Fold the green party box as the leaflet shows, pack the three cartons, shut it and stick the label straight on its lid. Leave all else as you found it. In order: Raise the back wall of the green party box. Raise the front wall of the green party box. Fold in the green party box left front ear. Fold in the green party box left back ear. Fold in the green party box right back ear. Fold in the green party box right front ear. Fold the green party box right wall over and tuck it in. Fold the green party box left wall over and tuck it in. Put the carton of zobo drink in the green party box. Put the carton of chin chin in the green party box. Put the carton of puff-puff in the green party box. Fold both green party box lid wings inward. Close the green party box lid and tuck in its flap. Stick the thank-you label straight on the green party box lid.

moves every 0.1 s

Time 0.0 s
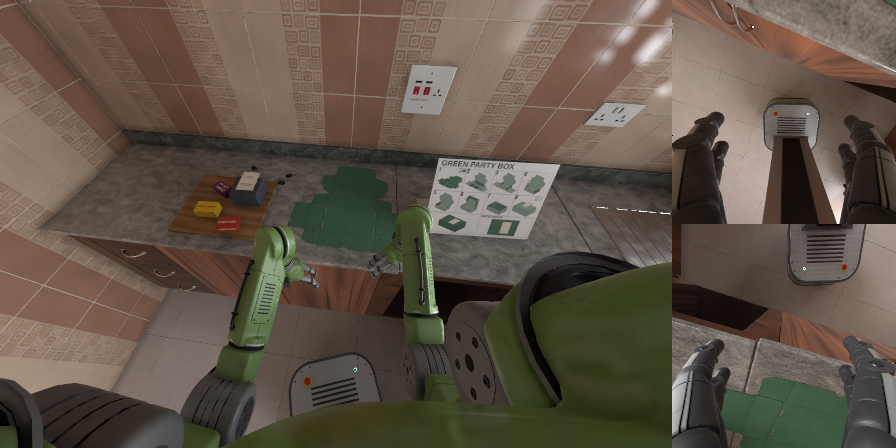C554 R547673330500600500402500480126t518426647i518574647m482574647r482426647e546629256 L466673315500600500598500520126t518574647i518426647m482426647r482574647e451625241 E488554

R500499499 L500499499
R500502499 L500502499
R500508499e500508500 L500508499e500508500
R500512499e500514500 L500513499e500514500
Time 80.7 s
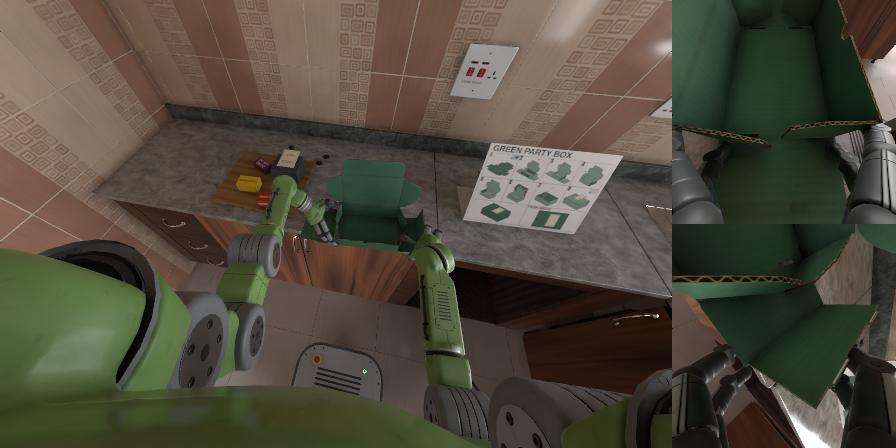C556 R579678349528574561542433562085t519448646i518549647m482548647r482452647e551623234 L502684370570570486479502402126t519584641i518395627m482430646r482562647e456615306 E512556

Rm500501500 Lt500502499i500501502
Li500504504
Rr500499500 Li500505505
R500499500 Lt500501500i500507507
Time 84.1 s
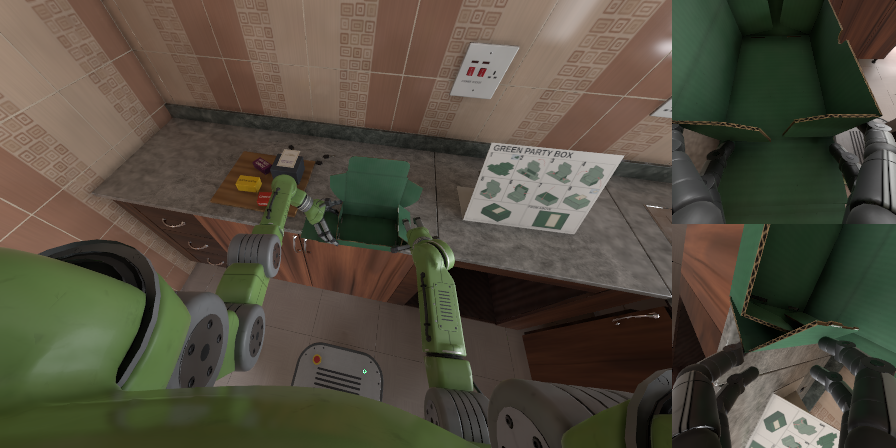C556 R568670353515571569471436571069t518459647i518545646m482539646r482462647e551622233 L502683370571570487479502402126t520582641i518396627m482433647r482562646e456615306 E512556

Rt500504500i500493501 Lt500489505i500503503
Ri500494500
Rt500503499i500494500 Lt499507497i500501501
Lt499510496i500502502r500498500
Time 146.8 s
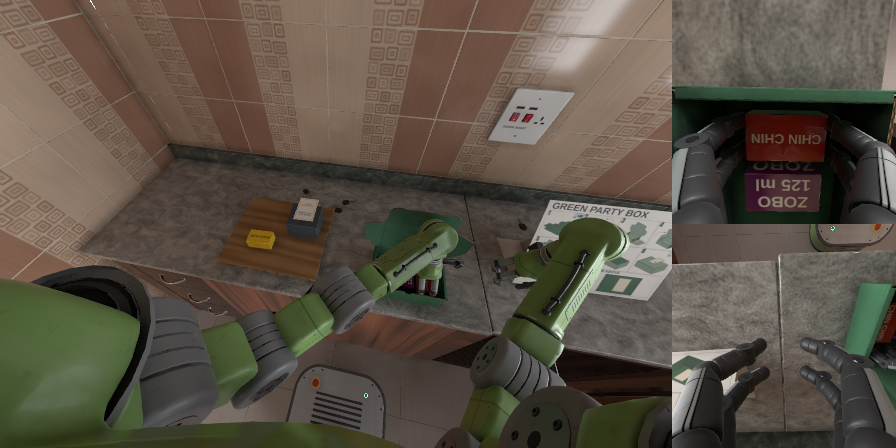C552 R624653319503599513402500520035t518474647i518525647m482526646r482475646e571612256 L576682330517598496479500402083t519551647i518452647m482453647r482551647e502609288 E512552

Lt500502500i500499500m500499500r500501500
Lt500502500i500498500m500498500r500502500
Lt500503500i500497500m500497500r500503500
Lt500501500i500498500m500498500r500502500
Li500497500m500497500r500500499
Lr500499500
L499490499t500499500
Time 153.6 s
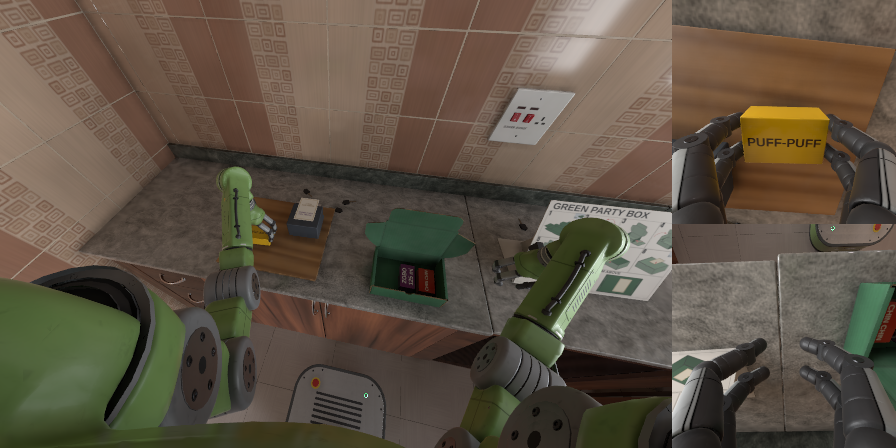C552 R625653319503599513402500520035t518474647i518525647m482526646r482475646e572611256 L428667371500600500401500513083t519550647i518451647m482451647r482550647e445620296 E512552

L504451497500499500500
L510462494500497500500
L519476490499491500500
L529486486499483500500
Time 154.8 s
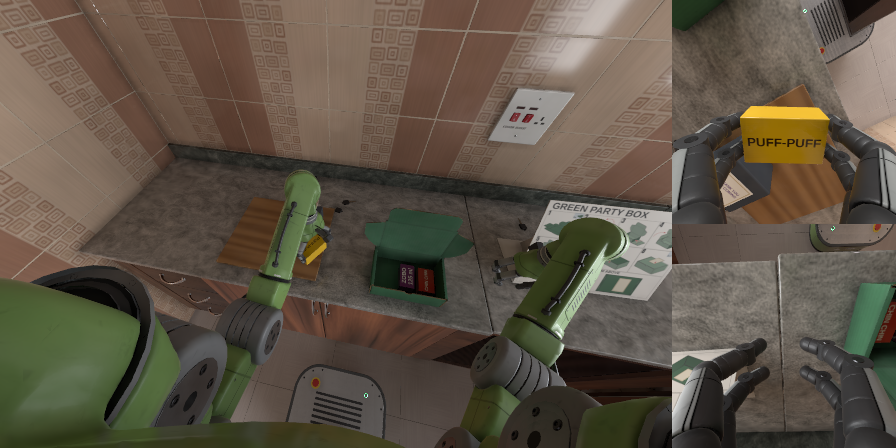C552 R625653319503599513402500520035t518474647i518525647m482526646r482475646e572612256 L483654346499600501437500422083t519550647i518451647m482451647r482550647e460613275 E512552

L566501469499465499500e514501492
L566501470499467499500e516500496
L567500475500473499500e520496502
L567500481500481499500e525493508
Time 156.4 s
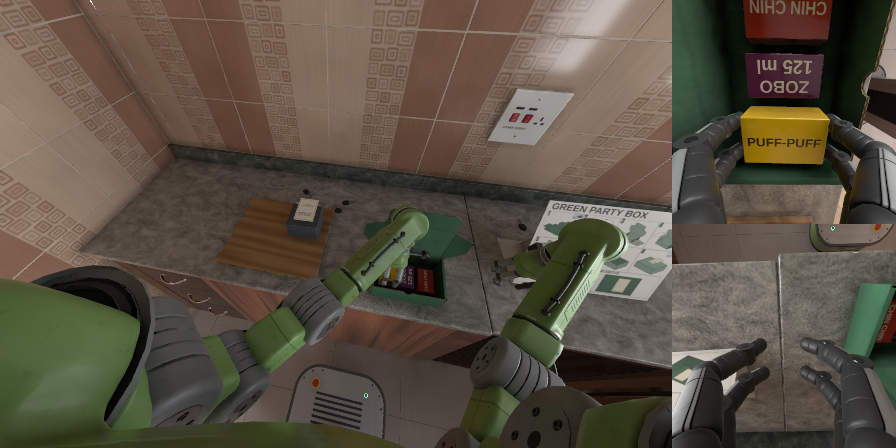C552 R625654319503599513402500520035t518474647i518525647m482526646r482475646e571612256 L545675337499600500479499402083t519550647i518451647m482451647r482550647e488615285 E512552

L499517500
L499513500
L499507499
hold
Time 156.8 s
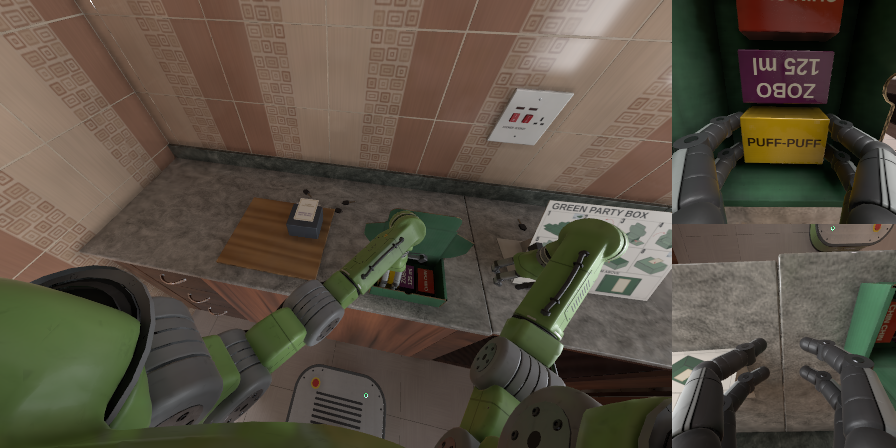C552 R625654319503599513402500520035t518474647i518525647m482526646r482475646e571612256 L545680337500600500479500402083t519550647i518451647m482451647r482550647e488617285 E512552

hold
L498499499
hold
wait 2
L498499500
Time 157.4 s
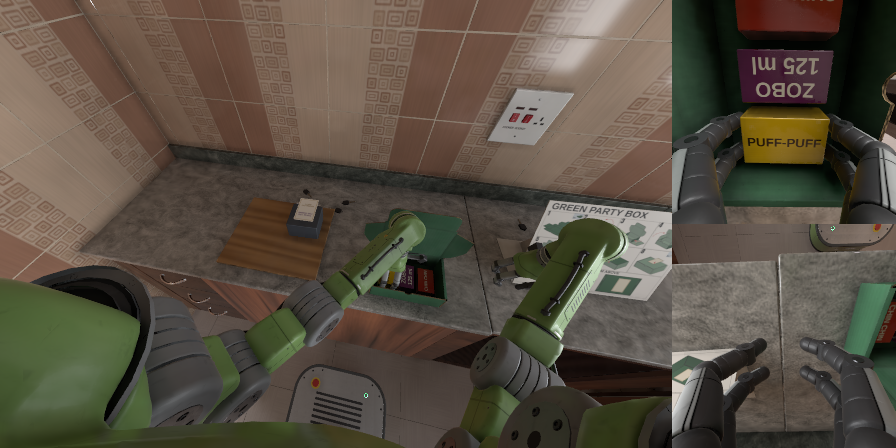C552 R625654319503599513402500520035t518474647i518525647m482526646r482475646e571612256 L545680337500600500479500402083t519550647i518451647m482451647r482550647e488618285 E512552

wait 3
Lt500493500i500512500m500512500r500486500
Lt500501500i500500501m500500501r500500501
Li500499500m500499500r500501500
Lt500501500i500499500m500499500r500501500
Lt500501500i500499500m500499500r500501500
Lt500502500i500498500m500498500r500502500
Lt500503500i500497500m500497500r500503500
Li500498500m500498500r500502500
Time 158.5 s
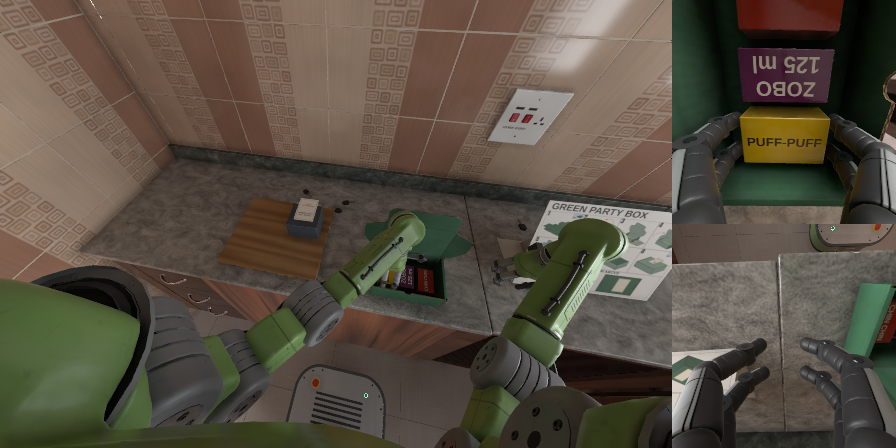C552 R625654319503599513402500520035t518474647i518525647m482526646r482475646e572612256 L545680337500600500479500402091t519554647i518447647m482447647r482554647e488618285 E512552

L499490499r500501500
L499473499
L498463499i500499499
L496466498500502500500m500499499
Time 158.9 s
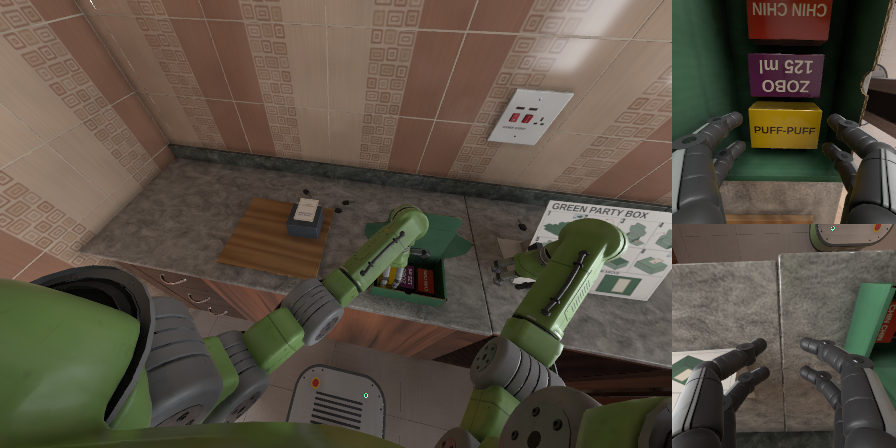C552 R625654319503599513402500520035t518474647i518525647m482526646r482475646e571612256 L545671337500600500479500402094t519556647i518446647m482446647r482555647e488614285 E512552

L492471494500508501500r500500499
L488472490500515502500t499499500
L482475489500520502500
L477479490500522502500e488501491
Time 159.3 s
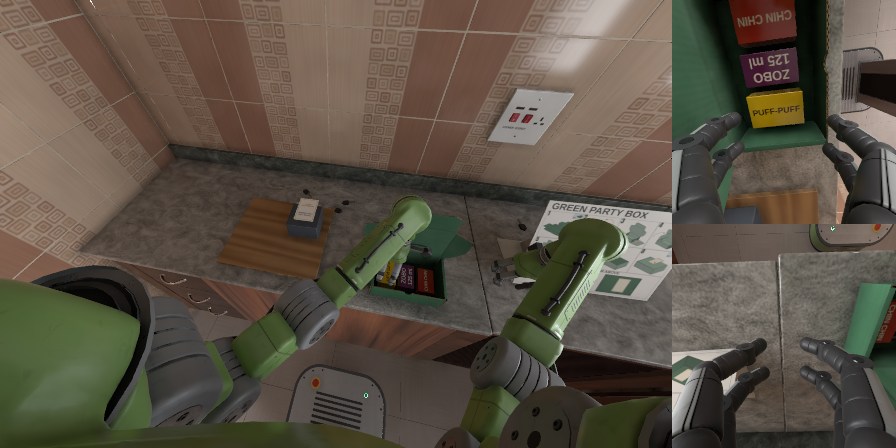C552 R625654319503599513402500520035t518474647i518525647m482526646r482475646e571612256 L541660334499600501462501408094t518555647i518445646m482445646r482555646e485611282 E512552

L470486494501524502500
L462492498501527502500
L454496501501531503500
L447498503502533503500
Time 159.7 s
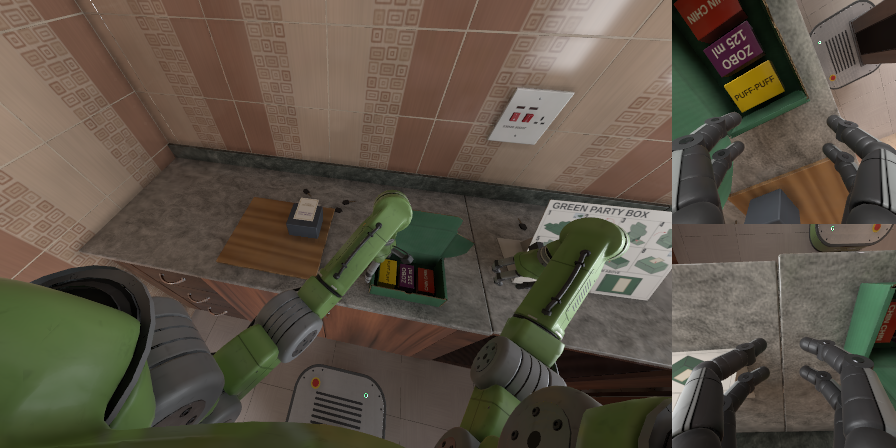C552 R625653319503599513402500520035t518474647i518525647m482526646r482475646e572611257 L526655333498600504430501428094t518555647i518445646m482445646r482555646e476614277 E512552

L444499505501535503500
L443499506500536502500e474506487
L443499508498536502500e477503491
L444499510497535501500e481502495
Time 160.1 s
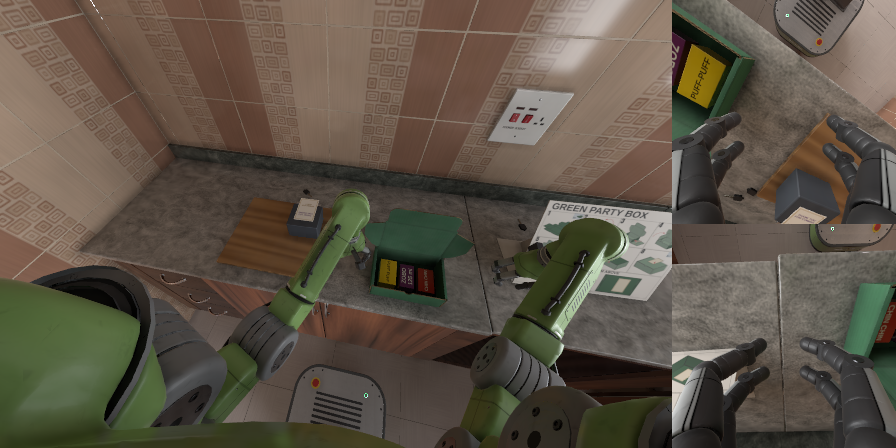C552 R625653319503599513402500520035t518474647i518525647m482526646r482475646e572612257 L504655336498600506404500471094t518555647i518445646m482445646r482555646e465618271 E512552

L445500511496535501500e485501499
L445499512495536501500e487498502
L456499509496528501500
L476500504498515501500
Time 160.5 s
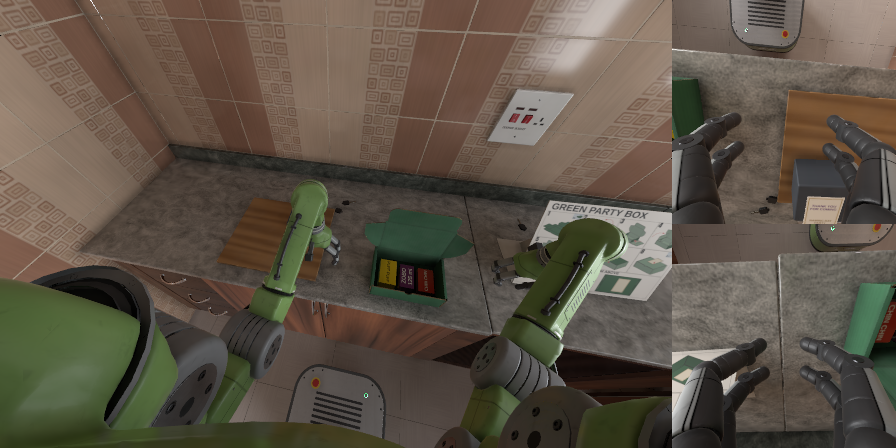C552 R625654319503599513402500520035t518474647i518525647m482526646r482475646e572612257 L484655340500600500401500517094t518555647i518445646m482445646r482555646e460618271 E511552

L493500500500504501500
hold
hold
hold
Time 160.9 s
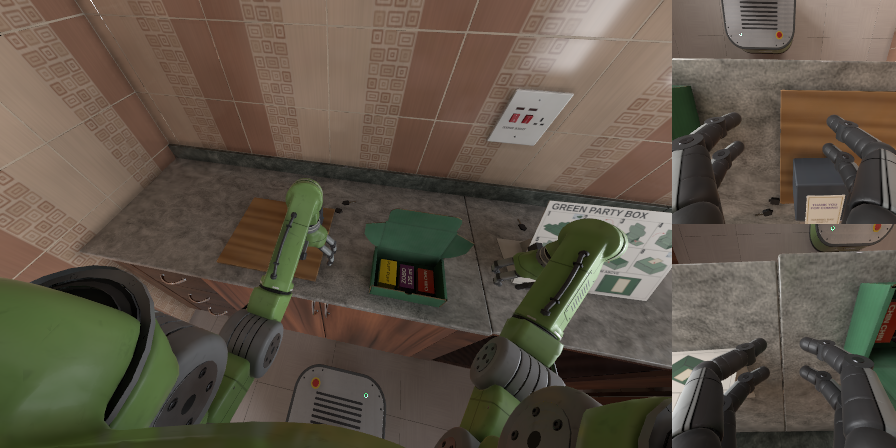C552 R625654319503599513402500520035t518474647i518525647m482526646r482475646e572612257 L482655341499600500402499521094t518555647i518445646m482445646r482555646e460618272 E512552

hold
L500500499
hold
hold
hold
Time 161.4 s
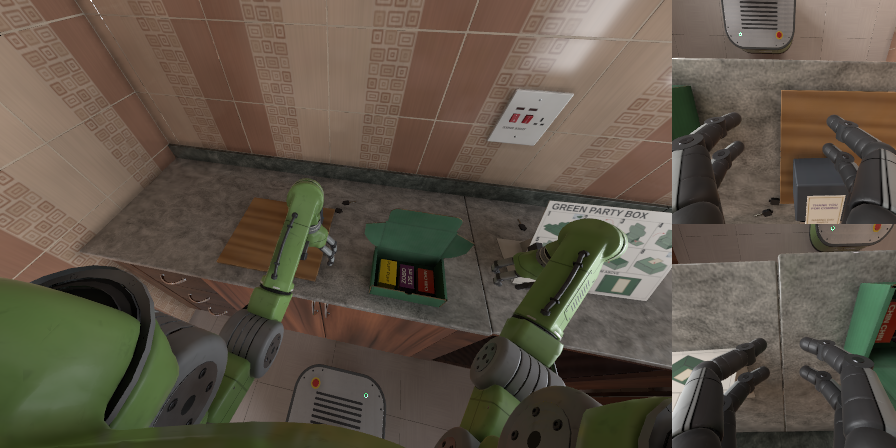C552 R625654319503599513402500520035t518474647i518525647m482526646r482475646e572612256 L482655341499600500402499520094t518555647i518445646m482445646r482555646e460618271 E512552

B498498500
B491490500
B481479499
B471468499
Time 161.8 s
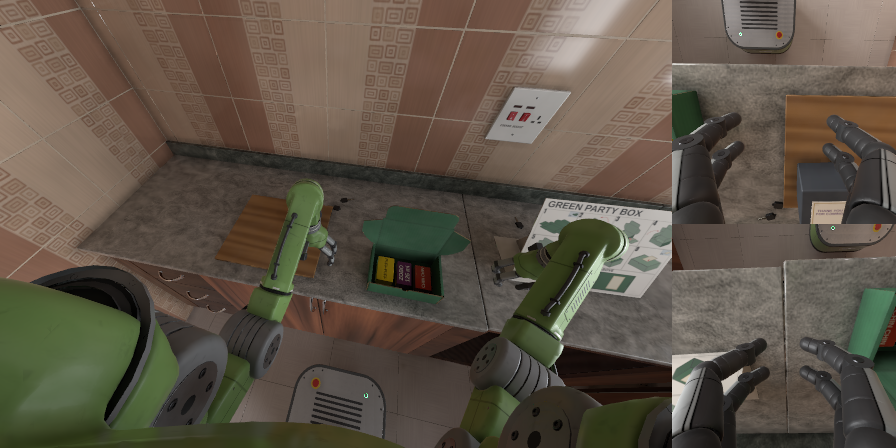C553 R626653317504599512402501520035t518474647i518525647m482526646r482475646e573612255 L483656339499600500402500520094t518555647i518445646m482445646r482555646e461618270 E512552

B464460499
B460454499
B458452498
B459454498
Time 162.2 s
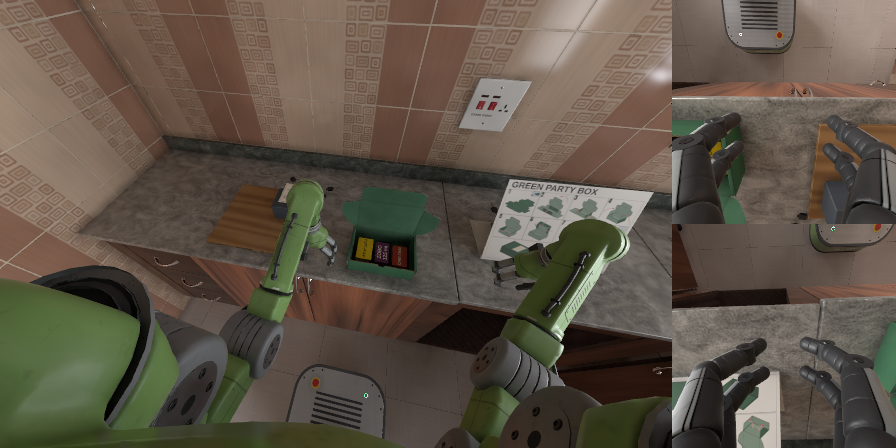C552 R624654319503599514402500520035t518474647i518525647m482526646r482475646e569612260 L482655341499600501402499520094t518555647i518445646m482445646r482555646e457618275 E511552

B462459499
B470466499
B479476499
B488487500
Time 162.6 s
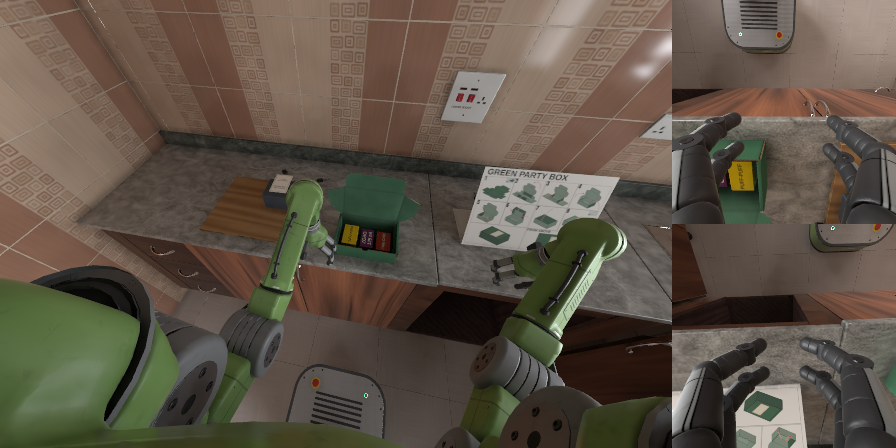C552 R624654320503599514402500520035t518474647i518525647m482526646r482475646e570612259 L481655342499600501402498520094t518555647i518445646m482445646r482555646e458618274 E511552

hold
hold
hold
hold
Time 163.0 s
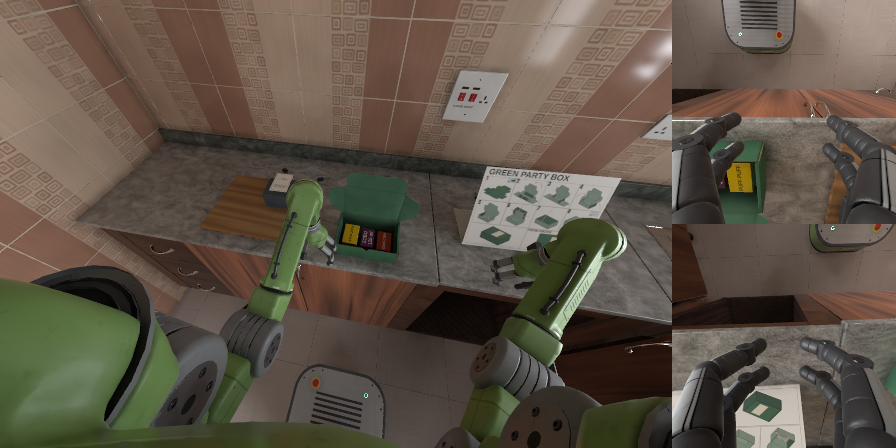C552 R625654319503599513402500520035t518474647i518525647m482526646r482475646e573612256 L482655340499600500402499520094t518555647i518445646m482445646r482555646e461618271 E512552

hold
hold
hold
hold
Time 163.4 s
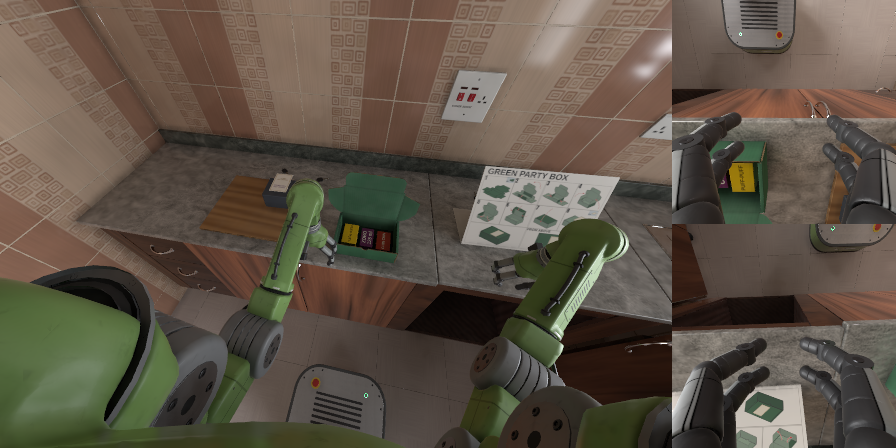C552 R625654319503599513402500520035t518474647i518525647m482526646r482475646e571612257 L482655341499600500402499520094t518555647i518445646m482445646r482555646e459618272 E511552

hold
hold
E498499
E483499
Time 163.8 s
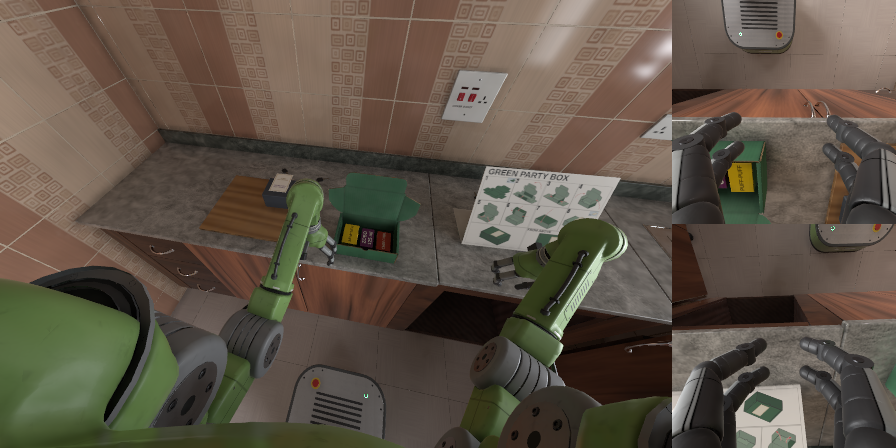C552 R625654319503599513402500520035t518474647i518525647m482526646r482475646e572612256 L482655340499600500402499520094t518555647i518445646m482445646r482555646e460618271 E511552

E462500
E450500
E458500
hold
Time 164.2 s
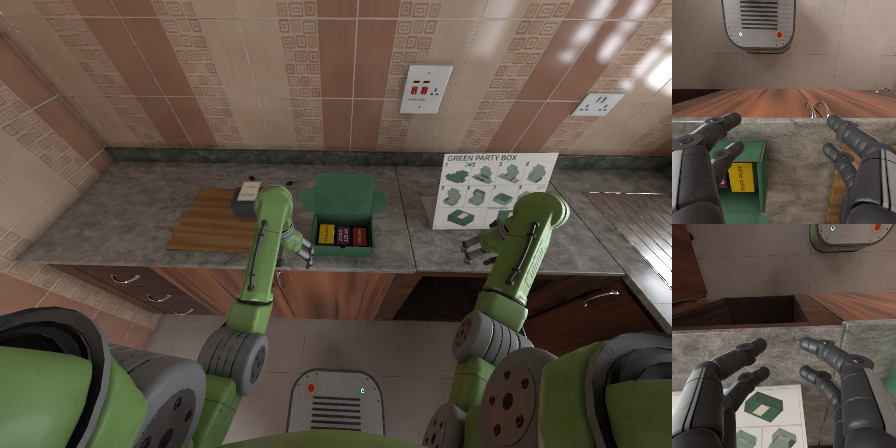C552 R608654340500599513400500503035t518474647i518525647m482526646r482475646e566612269 L463655336499600500400499503094t518555647i518445646m482445646r482555646e453618264 E501552

hold
hold
hold
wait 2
R479497513504500500500t500498500i500502500m500502500r500497500 L501500523507501496500t500499499i500502500m500502500r500497500
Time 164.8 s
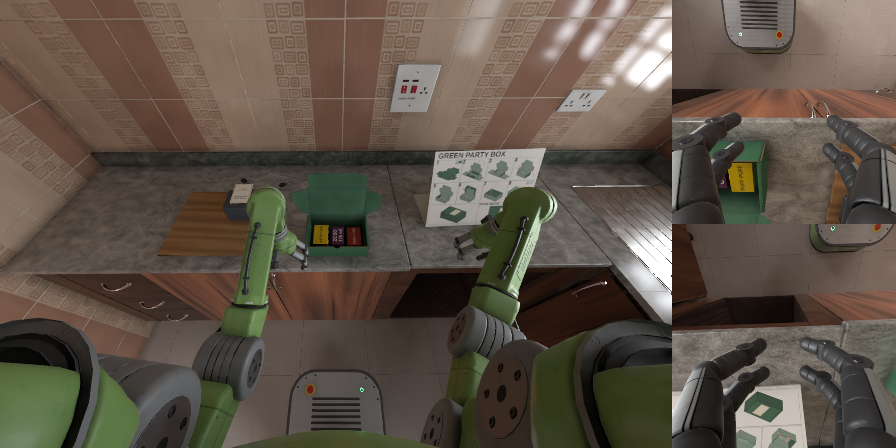C552 R605654342500599513400500500035t518474647i518525647m482526646r482475646e566612270 L461655335499600500400499501094t518555647i518445646m482445646r482555646e453618263 E500552

R459495527507500500500t500493500i500508500m500508500r500492500 L503500549514501491500t500493499i500508500m500508500r500492500e498510522
R448495535508500500500t500490500i500510500m500510500r500490500 L503500563518501489500t500488500i500513500m500513500r500487500
R447495536509500500500 L502501563519502489500i500513500m500513500r500487500
R448495534509499501500i500505500 L502501553517502490500t500493500i500512500m500512500r500488500
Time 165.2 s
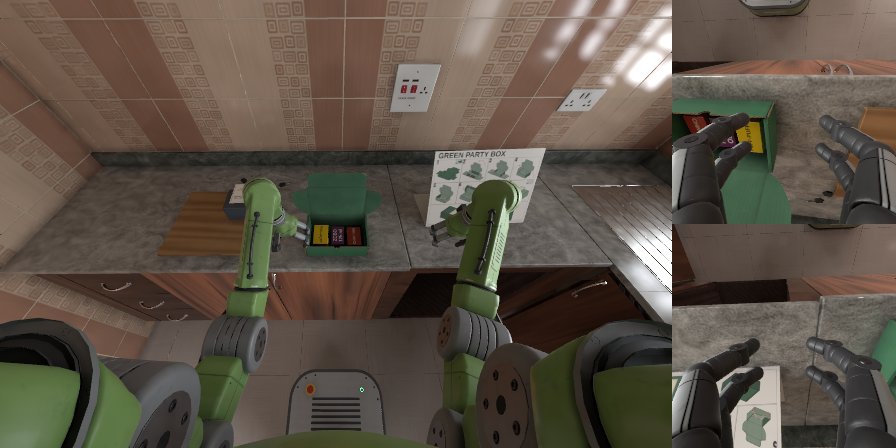C552 R587652355501597524400500501052t518465647i518534647m482534646r482466646e560613271 L463655358512597520401512504073t518544647i518456646m482456646r482544646e452622273 E500552

R449494533509499501500 L502502541515501491500t500496500i500505500m500505500r500495500
R449493533510500501500 L501505525510500494500t500496500i500505500m500505500r500495500
R449494532511500501500 L501510513506500497500t500496500
R451495528514499501500 L500517505t500495500
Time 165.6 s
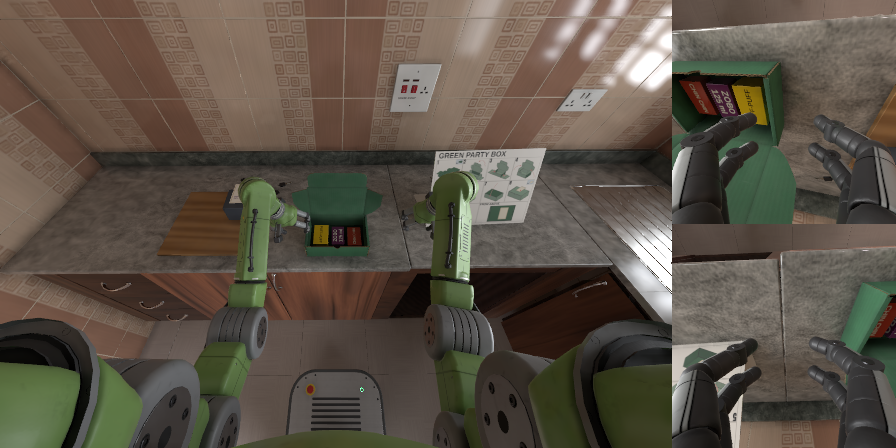C552 R566650369500593536400500500056t518464646i518536647m482536646r482465646e554615274 L464658370521592532402520507061t518539647i518463646m482463646r482537646e451625277 E500552

R455496524519499501500 L500524501t500493499i500510499m500510499r500490499
R463498516527499501500 L500522499t500498500i500501500m500501500r500500501
R470499510534499501500 L500518498r500501500
R475499505537499501500 L500514498
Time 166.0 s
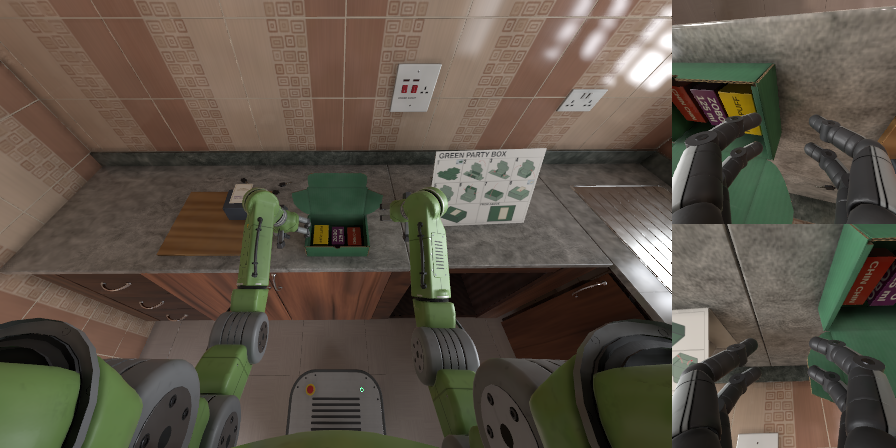C552 R550649378498576565400499499056t518464646i518536647m482536646r482465646e550624263 L465667371521592533402520507053t518535646i518466646m482466646r482534647e451629275 E500552

R476499503538499501500 L500513498r500502500
R476500503539500501500 L500510498
R478502504537500501500 Li500498501
R485501503524499500500 Li500499502
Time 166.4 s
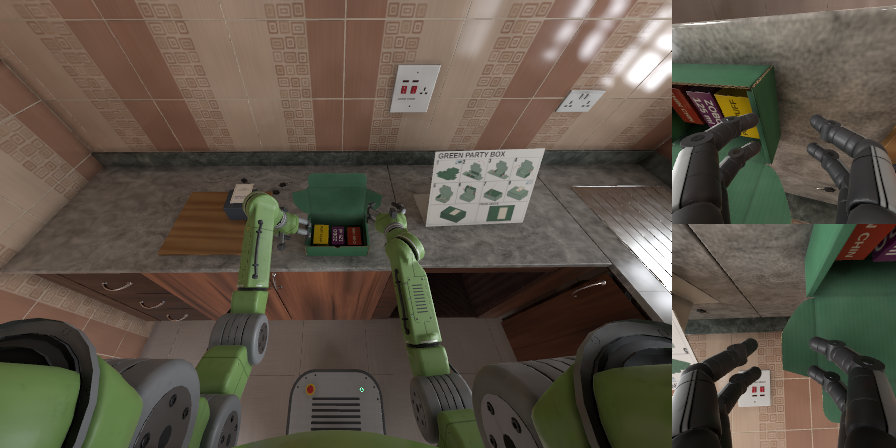C552 R540647382498535594400499498056t518464646i518536647m482536646r482465646e549635248 L464668372522591534402521507055t518536647i518464645m482465646r482536647e451630276 E500552

R493500501511499500500 Li500499502
hold
Li500499503
R501500500
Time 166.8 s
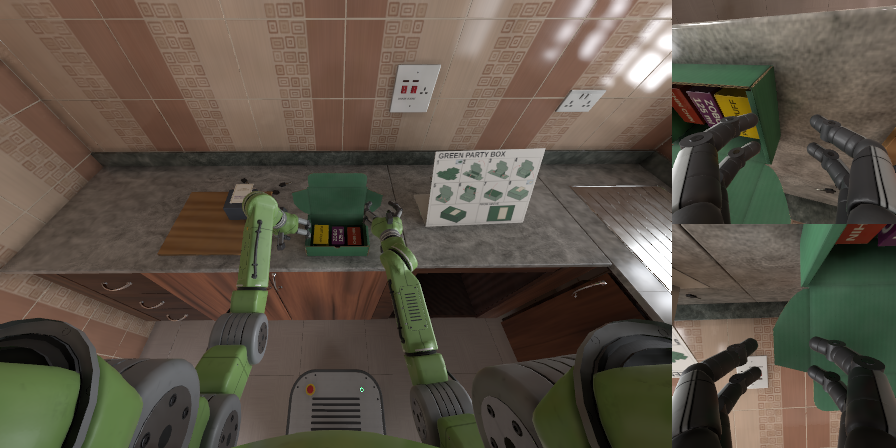C552 R539647382497526597400499497056t518464646i518536647m482536646r482465646e549637246 L464668372523591534403521507056t518536647i518464645m482465646r482536647e451629276 E500552

hold
R501500500 Li500499503
R502501501
hold
hold
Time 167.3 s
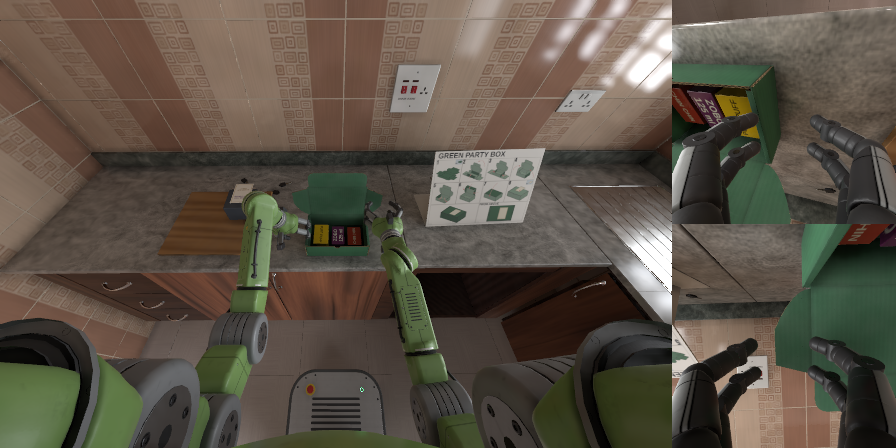C552 R539647382497526597400499497056t518464646i518536647m482536646r482465646e549637246 L464668372523591534403522508056t518536647i518464646m482465646r482536647e451629276 E500552

R501500500
hold
R500500503500497501500
R500500509499491502500
R501500514499485504500
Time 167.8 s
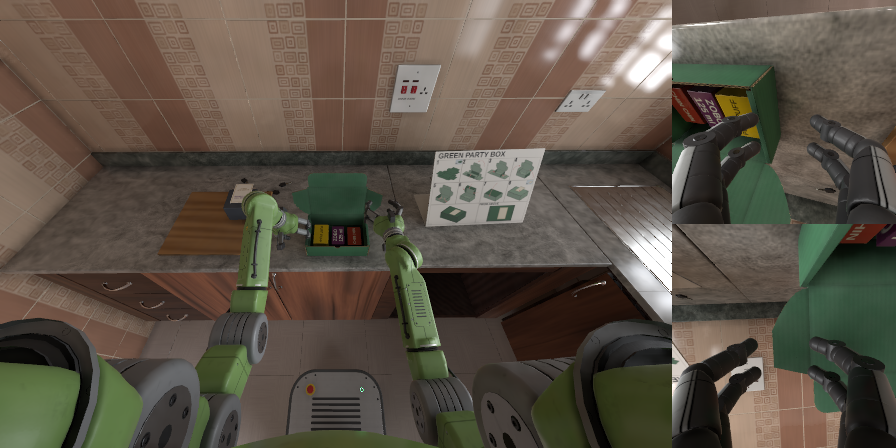C552 R539647385489526596401497489056t518464646i518536647m482536646r482465646e550637247 L464668372523591534403522507056t518536647i518464647m482465646r482536647e451629277 E500552

R500499517500482505500
R500498520501481505500
R501497522500481505500
R500498520500485504500
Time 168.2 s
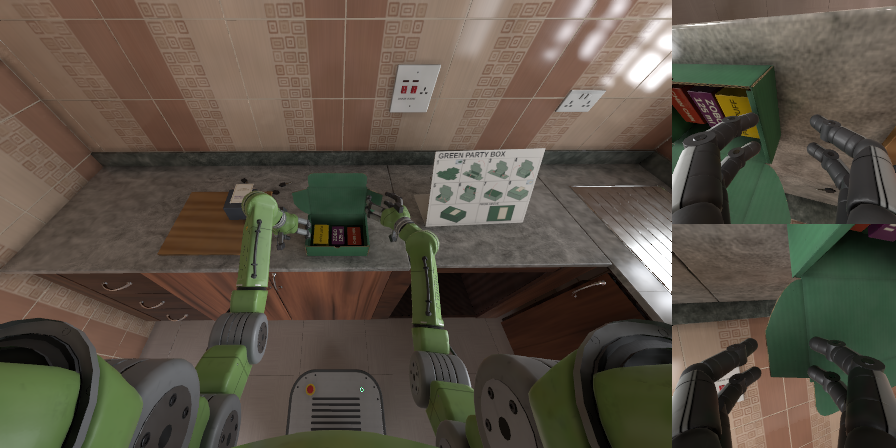C552 R538647393463524590407490464056t518464646i518536647m482536646r482465646e551638259 L464668372523591534403522508056t518536647i518464647m482465646r482536647e451629276 E500552

R498498514500489503500
R492499508
R487499503500499500500
R485501498500506498500 Li500498502
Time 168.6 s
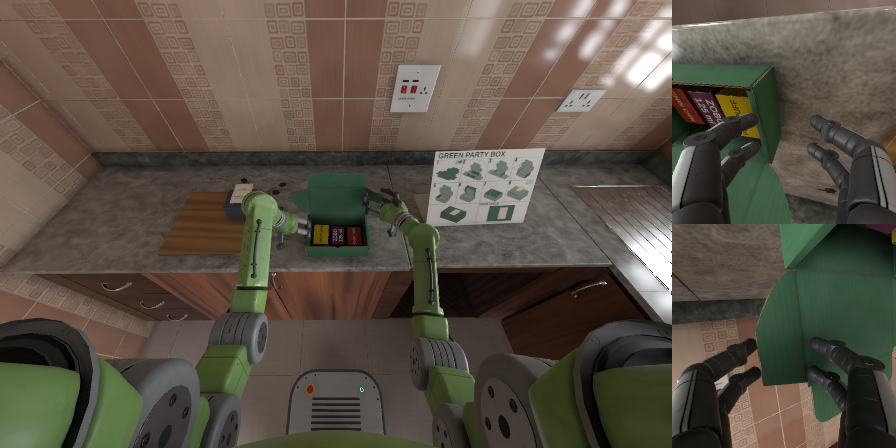C552 R534647395458523588409489459056t518464646i518536647m482536646r482465646e552637265 L464668372523591534403522508055t518536647i518464647m482465646r482536647e450629276 E500552

R488502494499513496500
R492502492499517495500
R493501492500518495500
R493501493501518496500
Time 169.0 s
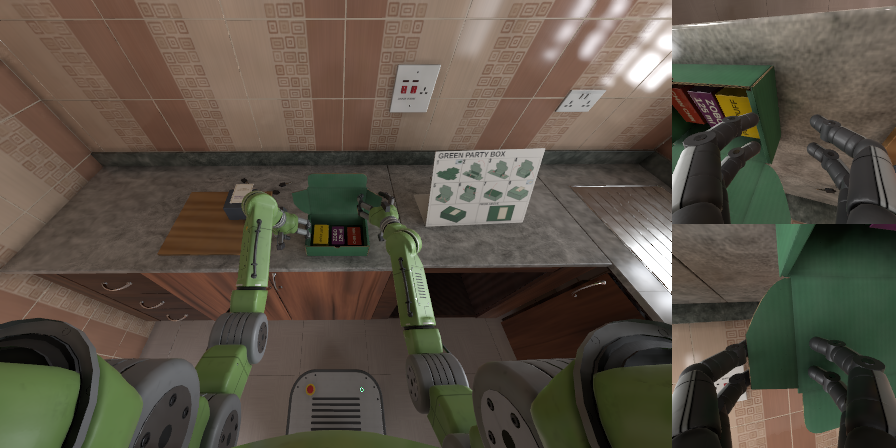C552 R532647393480526594402495481058t518462647i518536647m482536646r482465646e549636258 L464668372523591534403522508055t518536647i518464647m482465646r482536647e450629277 E500552

R493501494501518496500t500502500
R490502493500519495500
R486502491500521494500t500503500 Li500497502
R484500490501521495500t500502500
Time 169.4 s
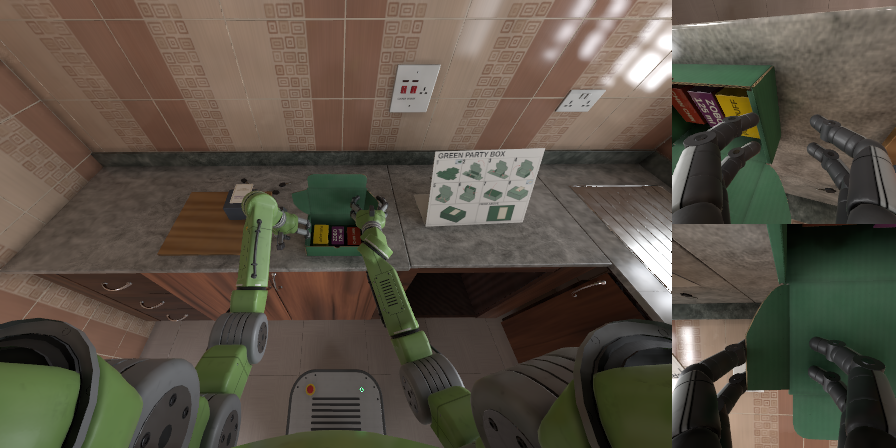C552 R528648390508527596400503507058t518462647i518536647m482536646r482465646e546636256 L464668372523591534403522508055t518536647i518465647m482465646r482536647e450629277 E500552

R482498490t500505499i500494499m500495499r500505499
R481498490501502500500t500508499i500489499m500489499r500511499
R480499490500492502500t500502500i500501500m500501501r500499501
R480499493500486504500m500504501r500496501
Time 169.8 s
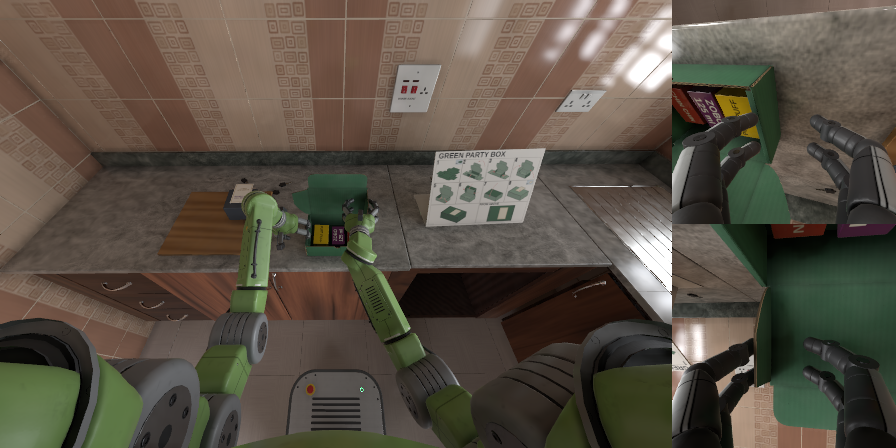C552 R521648386507526596400502507050t518465647i518531646m482531646r482465647e545637255 L464668372523591534403522508056t518536647i518464647m482465646r482536647e451629276 E500552

R480498498500483505500r500496501
R486498500500486504500r500499500
R504499498500495502500r500502499
R521500495500503499500r500505499
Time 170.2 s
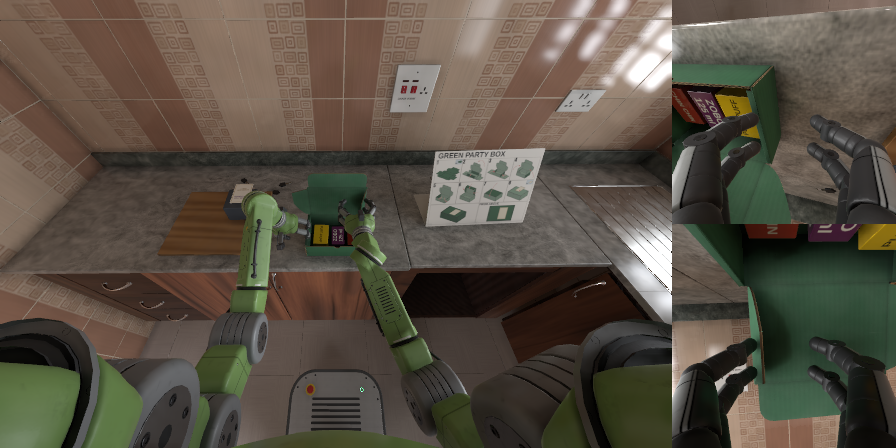C552 R518647385494526596400498494056t518463647i518536647m482536647r482461647e547636252 L464668372523591534403522508056t518536647i518464647m482465646r482536647e450629276 E500552

R527501493500506498500r500505499 Li500497501
R526501490500505498500
R523500481500503499500r500501500
R519500475 Li500498502
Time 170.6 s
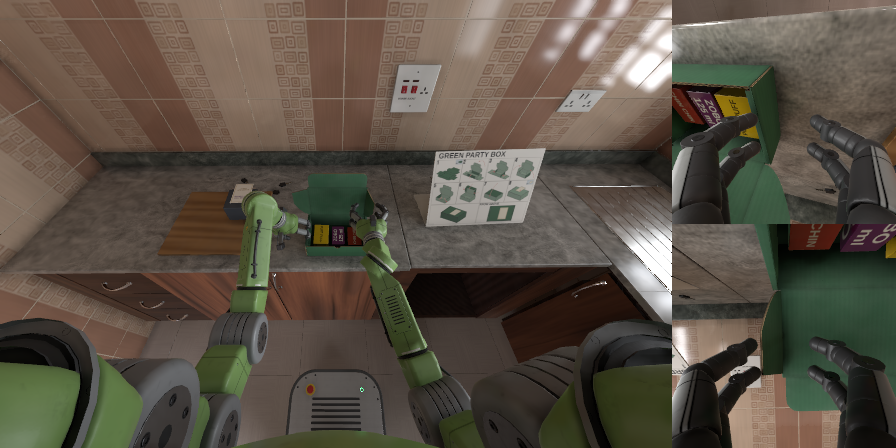C552 R528647379499526596400500499056t518464647i518536647m482536647r482464646e549636246 L464668372523591534403522508057t518536647i518463646m482465646r482536647e451629276 E500552

R511500482
hold
hold
hold
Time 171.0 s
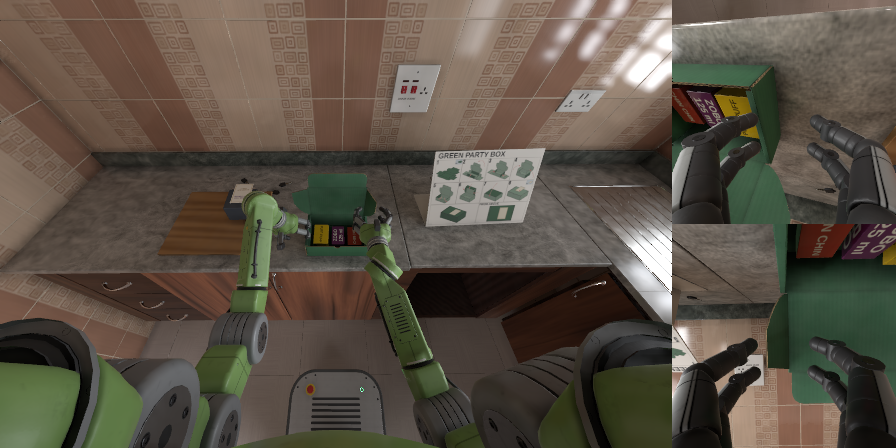C552 R530647376500526597400500500056t518464647i518536647m482536647r482464646e551636241 L464668372523591534403522507056t518536647i518464646m482465646r482536647e451629276 E500552

hold
R516506496486503499500 L501502499
R530511492472505497500 L501494500500499503500
R532513491465505497500 L500488500504498505500i500498502
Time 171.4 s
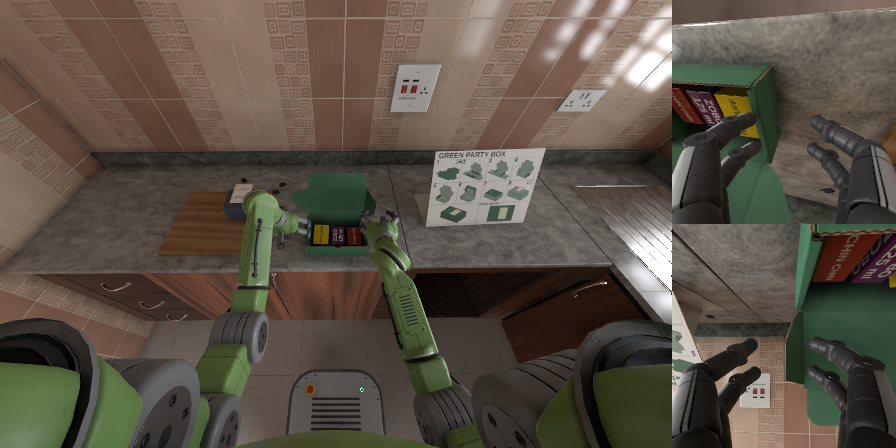C552 R537651373505548588400503504056t518464647i518536647m482536647r482464646e550632242 L464667372521592534402520507058t518536647i518461648m482465646r482536647e451629276 E500552

R527513492464504498500 L498482500510497507500i500501500
R519513494466501502500 L495483498515494510500i500502499
R510513496469496507500 L495484498519492512500i500502498
R499514500471492513500 L496485500522492514500
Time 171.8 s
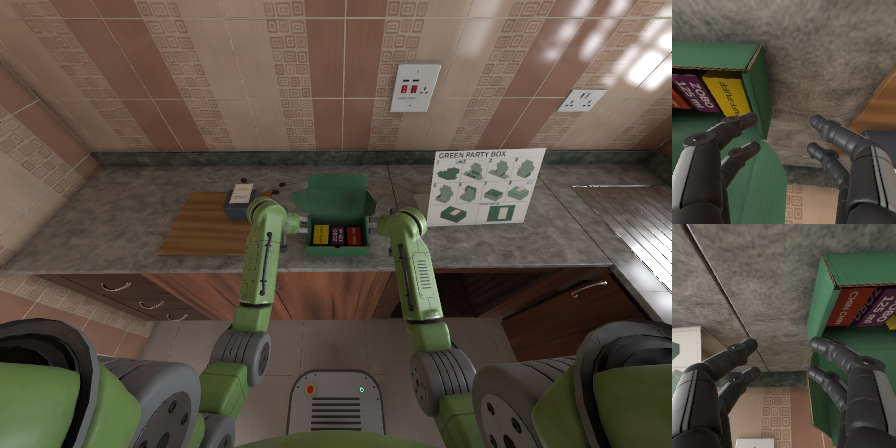C552 R543658371500582558400499501056t518464647i518536647m482536647r482464646e548625257 L462660372504584554400505501056t518536647i518464647m482465646r482536647e452632267 E500552

R491514504474490516500 L497485503523493513500i500501499
R490514505480491514500 L500486506524496507500
R492514503486494509500 L502487508526501501500
R496514500493497505500 L503487510528504498500
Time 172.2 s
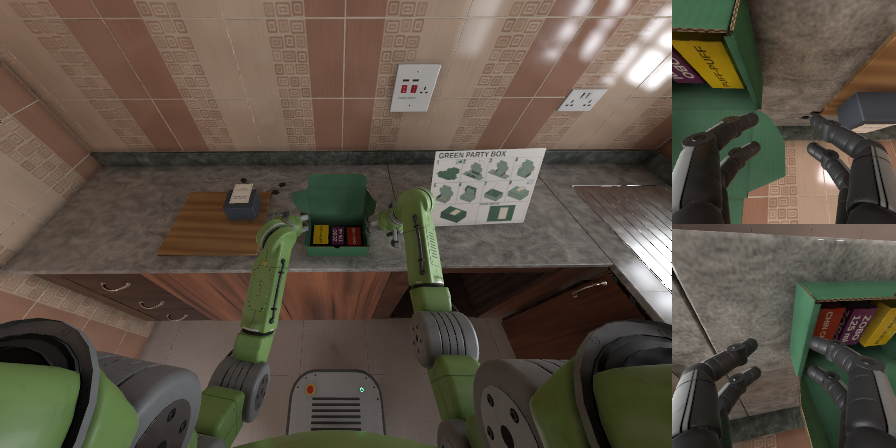C552 R539665372480592534402481493056t518464647i518536647m482536647r482464646e550618272 L462653376497561579400497498056t518536647i518464646m482465646r482536647e452638255 E500552

R498513498 L503487510528504497500
R499513498 L504487511528504497500
R500513499 L505488512526504498500
R501510499 L504493508518503498500
